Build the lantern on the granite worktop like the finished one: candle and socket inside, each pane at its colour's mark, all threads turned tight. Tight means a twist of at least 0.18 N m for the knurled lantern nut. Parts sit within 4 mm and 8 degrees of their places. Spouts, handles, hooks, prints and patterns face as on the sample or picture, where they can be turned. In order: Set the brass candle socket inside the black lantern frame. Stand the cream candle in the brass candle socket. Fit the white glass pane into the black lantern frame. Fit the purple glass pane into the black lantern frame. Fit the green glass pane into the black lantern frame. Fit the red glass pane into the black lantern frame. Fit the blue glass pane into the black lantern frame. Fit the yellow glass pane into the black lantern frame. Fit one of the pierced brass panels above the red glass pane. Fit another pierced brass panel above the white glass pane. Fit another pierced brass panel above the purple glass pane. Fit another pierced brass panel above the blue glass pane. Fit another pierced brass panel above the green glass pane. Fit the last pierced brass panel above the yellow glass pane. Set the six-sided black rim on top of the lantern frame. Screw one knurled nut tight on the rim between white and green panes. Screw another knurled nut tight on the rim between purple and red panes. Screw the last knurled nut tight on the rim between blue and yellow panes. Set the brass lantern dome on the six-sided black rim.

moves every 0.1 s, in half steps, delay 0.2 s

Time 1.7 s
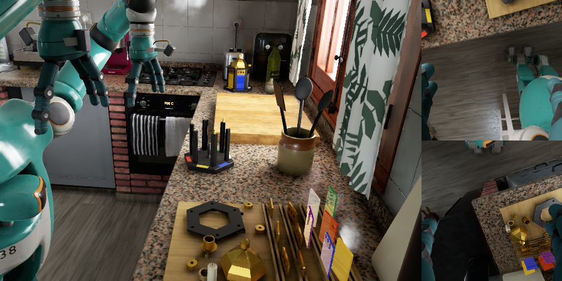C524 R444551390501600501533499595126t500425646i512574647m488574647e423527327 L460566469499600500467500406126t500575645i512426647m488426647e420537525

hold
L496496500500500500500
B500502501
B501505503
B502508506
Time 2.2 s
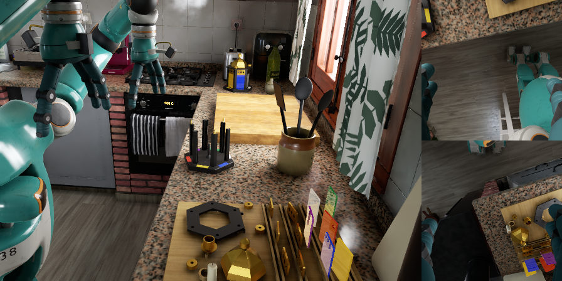C524 R444551390500600501533499595126t500425646i512574647m488574647e424528327 L460566469499600500467500406126t500575645i512426647m488426647e421538525

B503512509
L500500502 B504516512
B504519514
B504522516
B505525518
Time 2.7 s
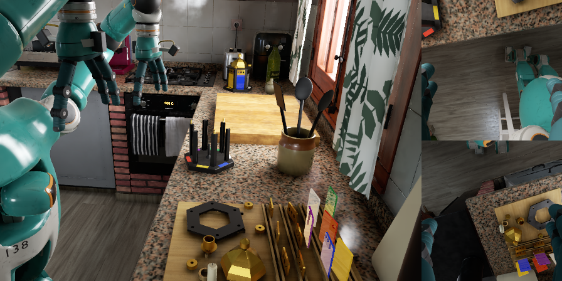C524 R448551397501600501529499596126t500425646i512574647m488574647e429528333 L461566477499600500470500405126t500575645i512426647m488426647e420538531

B506528520
B507530522
B507532524
B507534525
B507536526
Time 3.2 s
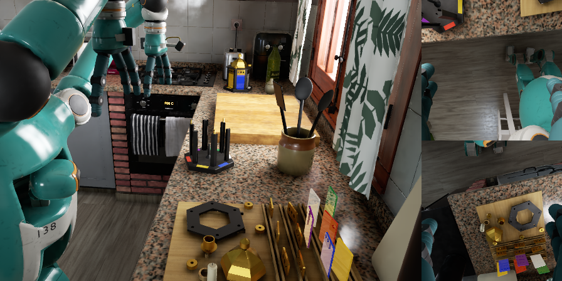C524 R456551417500600501522499598126t500425646i512574647m488574647e441528350 L463566497499600500477500403126t500575645i512426647m488426647e418538547

B507537527
B508538527
B508538528
B508538528
B508538528
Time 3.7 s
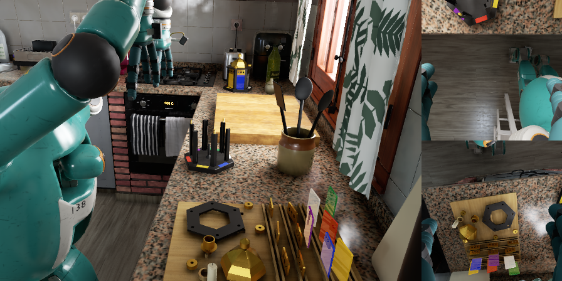C524 R465551444500600501512499599126t500425646i512574647m488574647e457528375 L463566525499600500487500401126t500575645i512426647m488426647e414538569

B508538527
B507537527
B507536526
B507534525
B507532523
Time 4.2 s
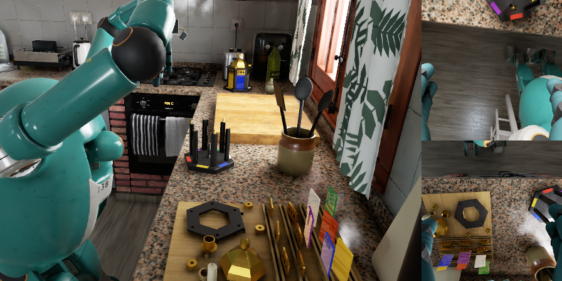C524 R470551472500600501502499600126t500425646i512574647m488574647e470528403 L461566553499600500498500400126t500575645i512426647m488426647e407538591

B506530521
B505527520
B505524518
B505521516
B504518513
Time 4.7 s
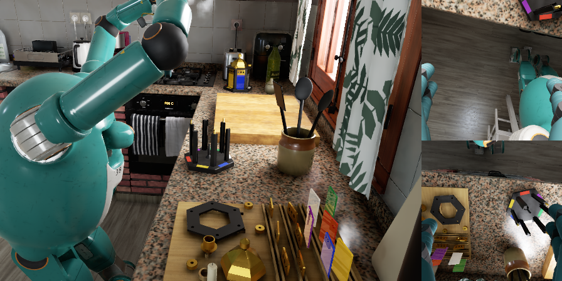C524 R473551495500600500493500600126t500425646i512574647m488574647e478528427 L456566575499600499506500400126t500575645i512426647m488426647e399538609

B503515511
B503512509
B502508506
B501504503
hold
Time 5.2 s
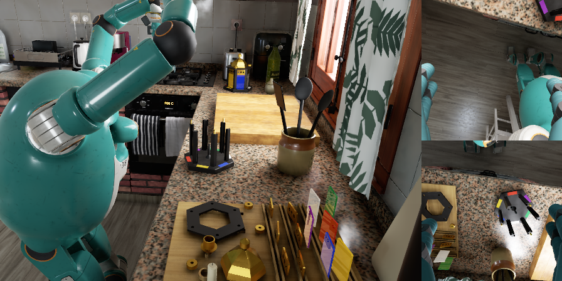C524 R473551507500600501489500599126t500425646i512574647m488574647e482528441 L453566586500600499511500401126t500575645i512426647m488426647e394538619

hold
hold
hold
hold
hold
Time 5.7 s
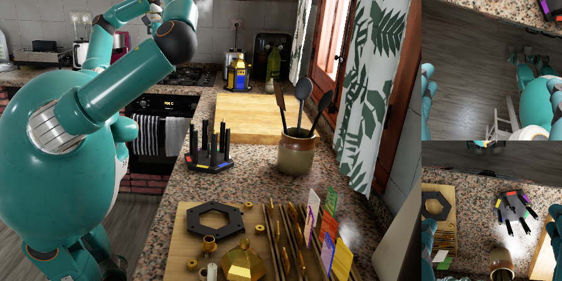C524 R473551508500600501488499599126t500425646i512574647m488574647e482528442 L453566586499600500511500401126t500575645i512426647m488426647e393538620

R502500502502502498500
R506500503504506496500
R513502507507510493500
R519502510511514489500
R527500513515518485500e494490480
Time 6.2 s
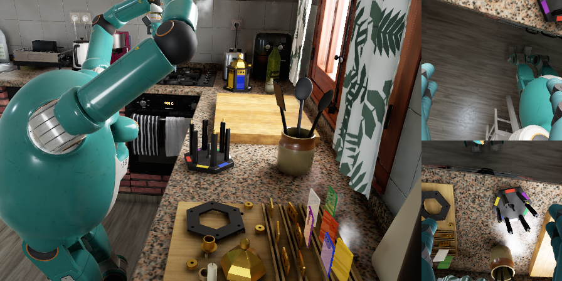C524 R474551508502600503491498600126t500425646i512574647m488574647e482528442 L453566586499600500511500401126t500575645i512426647m488426647e393538620

R534498517518520482500e492486475
R538496518522522480500e491486473
R546494518526524477500e493488471
R552486517530526473500e493488467
R558480519533526471500e490490461
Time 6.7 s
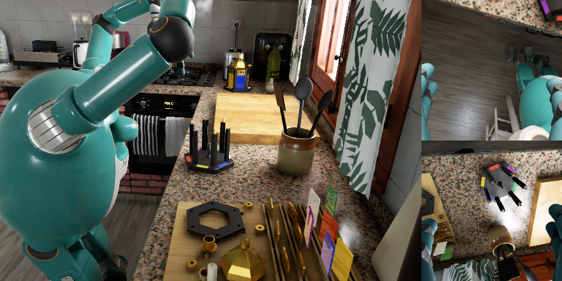C524 R484550513520596517508481598126t500425646i512574647m488574647e481526436 L453566586499600500511500401126t500575645i512426647m488426647e393537620

R558470517537524470500e486486457
R562464514539522468500e485488453
R559456512543518466500e483488451
R555450509545512466500e481490446
R549444503545506466500e479492444
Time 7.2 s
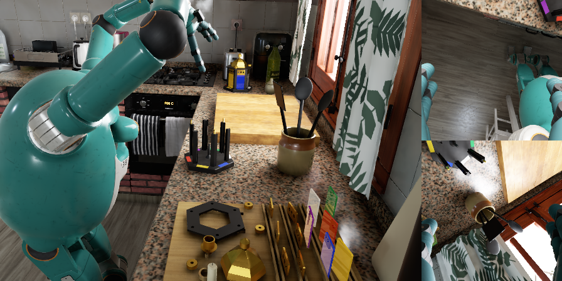C524 R501542518552576539519446582126t500425646i512574647m488574647e478522426 L453566586500600500511500401126t500575645i512426647m488426647e393538620

R538438500545502466500e476494440
R522434498545494466500e472494438
R508440495543486468500e472498440
R489446493539480470500e468500437
R471458493534472473500e468504439
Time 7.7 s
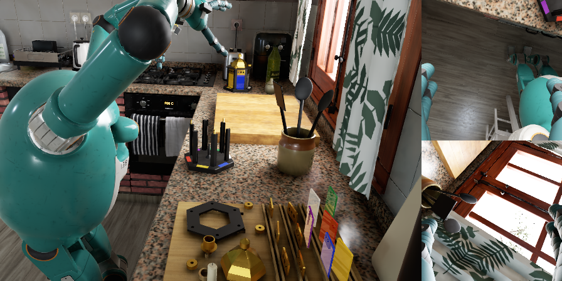C524 R511525519570534563497414551126t500425646i512574647m488574647e472520411 L453566586500600500511500401126t500575645i512426647m488426647e394538620

R455466494526464473500e470510441
R440464502520458474500e473510450
R434468508513454471500e482512464
R429466511505452465500e487510471
R422480505499450464500e487510473
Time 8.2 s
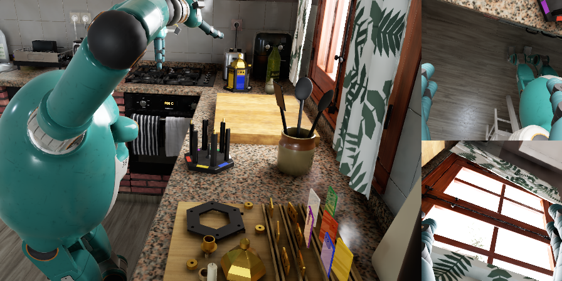C524 R499513519550499587463410520126t500425646i512574647m488574647e463521395 L453566586499600500511500401126t500575645i512426647m488426647e393538620

R421500498493450465500
R423522489485452465500
R426536481479456466500e488510479
R435556472473458468500e488510479
R446574463465462471500e490512479
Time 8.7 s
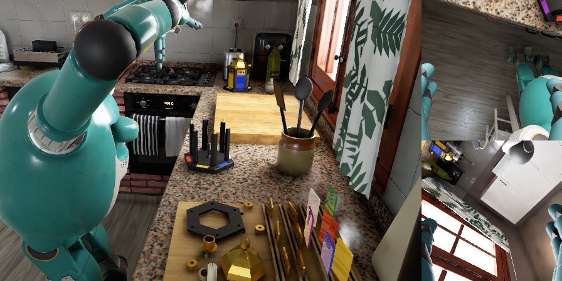C524 R477512519506496600430428501126t500425646i512574647m488574647e460525388 L453566586499600500511500401126t500575645i512426647m488426647e393538620

R457584454461466472500e490512479
R471592445457470472500e488510481
R482596437453476474500e488510483
R495598428450480477500e491510485
R506594421450484479500e491510485
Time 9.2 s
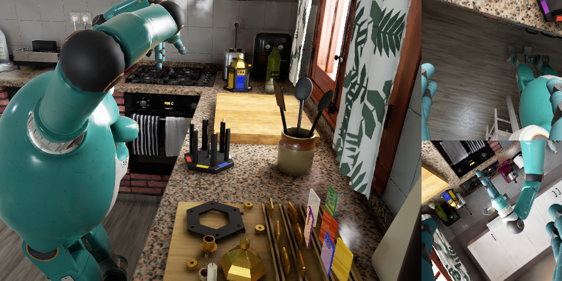C524 R465536506478533592414449498126t500425646i512574647m488574647e456528382 L453566586499600500511500401126t500575645i512426647m488426647e393538620

R516588416448490481500e488508483
R522582412448494483500
R527572409450496483500
R529564409452500484500
R529554409454504486500
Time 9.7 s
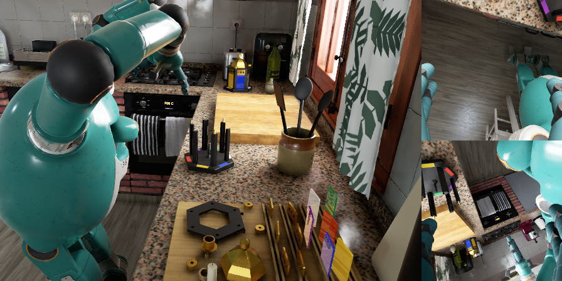C524 R468561482480575563406467509126t500425646i512574647m488574647e453531377 L453566586499600500511500401126t500575645i512426647m488426647e393538620

R530544411457506488500
R528534415459506490500
R527526423463506491500
R523520429467508491500
R520516436469508493500
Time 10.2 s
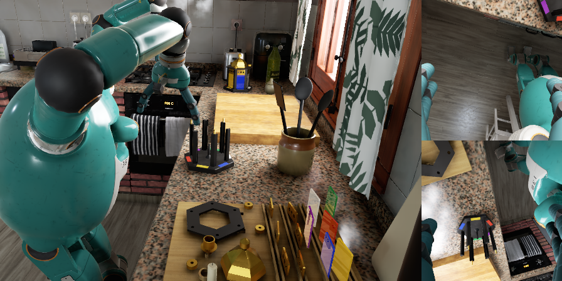C524 R477574457492595529404485523126t500425646i512574647m488574647e450533374 L453566586499600500511500401126t500575645i512426647m488426647e393538620

R517510444473508495500
R514506452479508494500
R510504463483506496500
R507504471486504497500
R504502482490502497500
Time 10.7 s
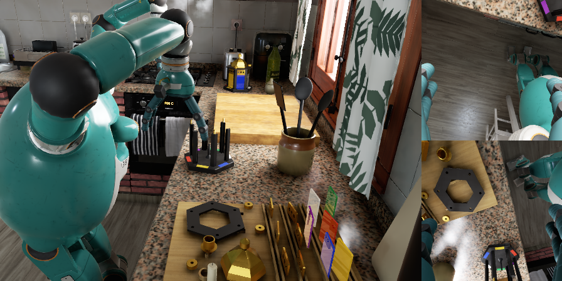C524 R482577440499600506405497532126t500425646i512574647m488574647e449535372 L453566586499600500511500401126t500575645i512426647m488426647e393538620

R501500492
R500500498
hold
hold
R507506491t500502500i500498500m500498500
R518516482500496502500t500511500i500489500m500489500
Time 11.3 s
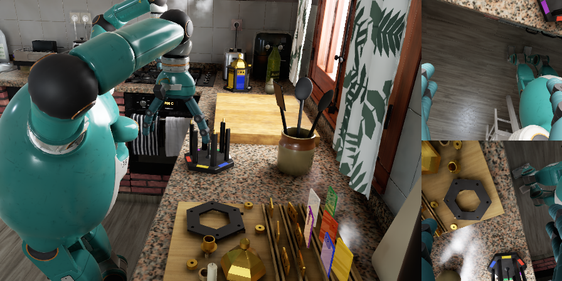C524 R483578437500600500406500534126t500425646i512574647m488574647e449535372 L453566586499600500511500401126t500575645i512426647m488426647e393538620

R529546469500490502500t500512500i500488500m500488500
R534576461500486500500t500511500i500489500m500489500
R538590456500484500500t500508499i500490499m500490499
R538594458500482500500t500506500i500489500m500489500
R538594458502480500500t500505500i500489500m500489500
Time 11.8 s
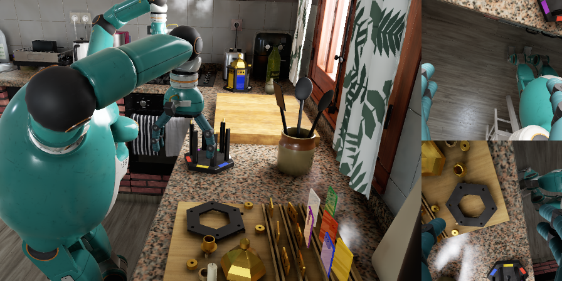C524 R488588430499600500404499527108t500437646i512562647m488562647e448540368 L453566586499600500511500401126t500575645i512426647m488426647e393538620

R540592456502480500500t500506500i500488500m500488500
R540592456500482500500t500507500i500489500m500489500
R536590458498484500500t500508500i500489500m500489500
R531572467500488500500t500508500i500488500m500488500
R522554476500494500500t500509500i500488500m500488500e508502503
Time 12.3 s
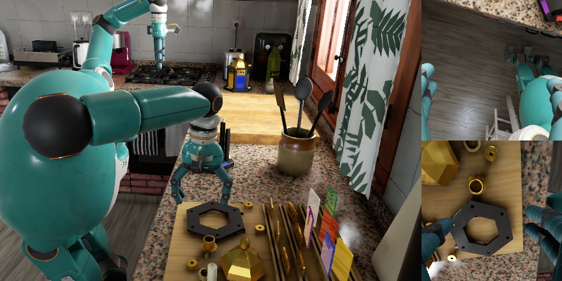C524 R499613418498600501401498510082t500446646i512545647m488545647e448548365 L453566586500600500511500401126t500575645i512426647m488426647e393538620

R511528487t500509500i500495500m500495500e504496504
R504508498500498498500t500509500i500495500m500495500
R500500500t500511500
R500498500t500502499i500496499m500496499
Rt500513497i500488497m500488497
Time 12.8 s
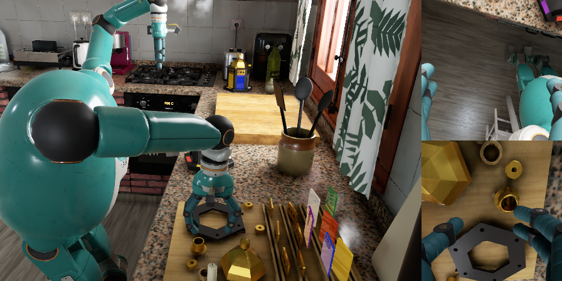C524 R504626413498600500400498503058t500459646i512533647m488533647e450550365 L453566586499600500511500401126t500575645i512426647m488426647e393538620

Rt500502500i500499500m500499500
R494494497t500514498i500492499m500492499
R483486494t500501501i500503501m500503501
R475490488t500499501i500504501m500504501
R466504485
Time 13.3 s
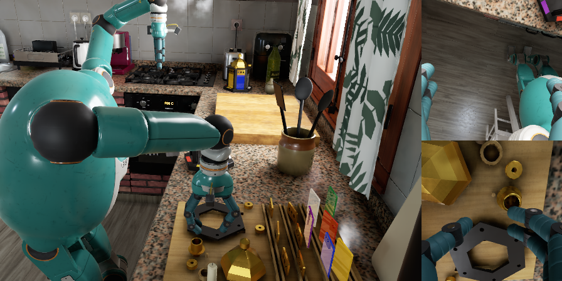C524 R504625412498600500400498503040t500469645i512526646m488526646e449550365 L453566586499600500511500401126t500575645i512426647m488426647e393538620

R471512487
hold
hold
hold
R500522500498500502500t500505500i500495500m500495500
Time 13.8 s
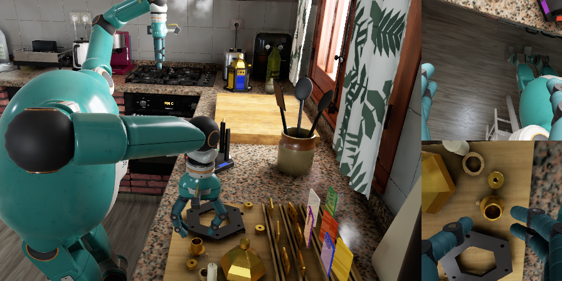C524 R497625410498600500400498503044t500469646i512530647m488530647e443552361 L453566586499600500511500401126t500575645i512426647m488426647e393538620

R500542500
R500544500t500506500i500495500m500495500
R500536500t500506500i500495500m500495500
R500520500t500506500i500495500m500495500
Rt500506500i500495500m500495500
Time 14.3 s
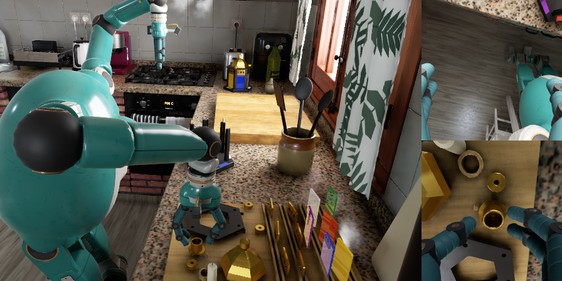C524 R497632410497600499400497503035t500473646i512526647m488526647e445552362 L453566586499600500511500401126t500575645i512426647m488426647e393538620

R500500500t500506500i500495500m500495500
Rt500505500i500495500m500495500
Rt500503500i500495500m500495500
Rt500504498i500497499m500497499
Rt500510496i500493497m500493497
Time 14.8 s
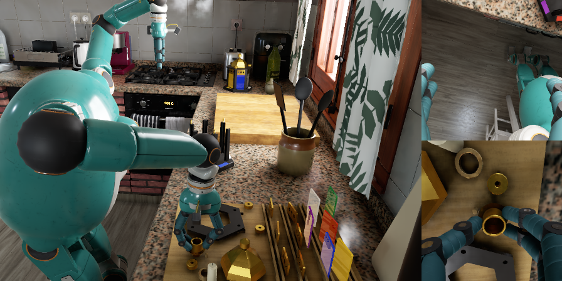C524 R497635410497600500400497503021t500481646i512519647m488519647e446553362 L453566586500600500511500401126t500575645i512426647m488426647e393538620

Rt500516493i500489496m500489496
Rt500517493i500488496m500488496
Ri500488496m500488496
R500496500
R500480502
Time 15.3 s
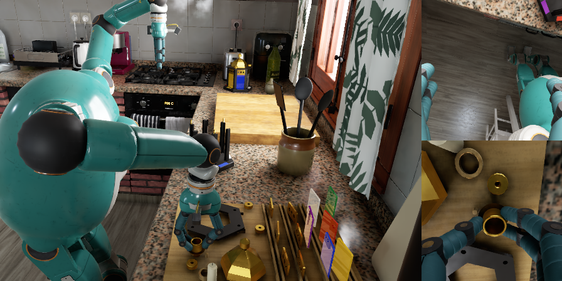C524 R497635410497600500400497503018t500483645i512518646m488518647e446553362 L453566586499600500511500401126t500575645i512426647m488426647e393538620

R501464512
R502454544
R505452578500498500500
R508454600500494500500
R507456610500494500500e570462558
